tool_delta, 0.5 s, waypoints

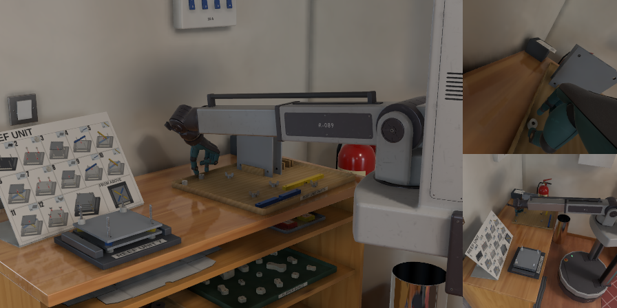R -103 588 2032, -10 99 11, 73 0 69, 12, tips 15 26 122, 15 69 123, 6 37 87, -8 31 78, -18 32 70. Base. Camera 627, 0 25 97, 100 1 0

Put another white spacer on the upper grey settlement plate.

R498501515500500500499t500502500i500498500m500500499r500500499l500500500 B500500500
